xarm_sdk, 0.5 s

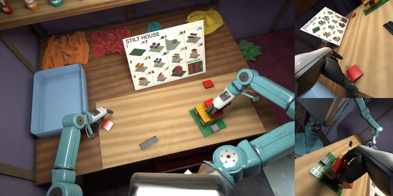R 275 -471 892, 0 0 -100, 27 96 0, 41, tips 14 19 124, 23 75 125, 6 75 125. L 620 -42 850, 0 0 -100, -25 97 0, 72, tips 15 12 123, 16 -106 124, 6 -43 74. Base. Camera 136 10 1851, 39 -26 -89, -66 -75 -7
right.set_servo_cartesian([275.2, -470.9, 891.8, 179.8, 0.1, 164.3])
right.set_gripper_position(363)
right.move_thumb(14.1, 19.2, 124.2)
right.move_index(23.2, 75.1, 124.9)
right.move_middle(5.7, 75.3, 125.1)
left.set_servo_cartesian([620.4, -41.6, 850.3, -179.8, -0.2, -165.4])
left.set_gripper_position(637)
left.move_thumb(15.0, 12.4, 122.9)
left.move_index(15.6, -105.6, 123.7)
left.move_middle(6.0, -43.4, 74.5)
base.move(0.0, 0.0, 0.0)

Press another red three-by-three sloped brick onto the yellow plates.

right.set_servo_cartesian([282.3, -470.1, 884.0, 179.5, 0.3, 163.8])
right.set_gripper_position(230)
right.move_thumb(17.4, 59.0, 109.3)
right.move_index(21.6, 54.6, 119.8)
right.move_middle(5.3, 54.1, 117.9)
left.set_servo_cartesian([619.4, -41.1, 838.7, -180.0, 0.1, -160.5])
left.set_gripper_position(401)
left.move_thumb(15.3, -5.4, 124.6)
left.move_index(14.9, -88.1, 125.5)
left.move_middle(6.0, -43.4, 74.4)
